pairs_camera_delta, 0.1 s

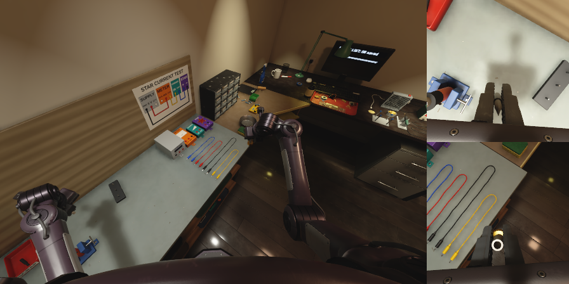R 193 -20 737, -3 22 98, 100 -4 4, 13. L -587 283 593, -33 56 76, 23 -73 64, 9. Base. Camera 822, 0 -66 -75

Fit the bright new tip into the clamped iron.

R: position x=+0 y=+0 z=+0 grip=-13 | L: position x=+0 y=+20 z=-47 rotation rx=+0.0 ry=-4.9 rz=-6.3 grip=-8 | base forward=+0 left=+0 turn_left=+0.0
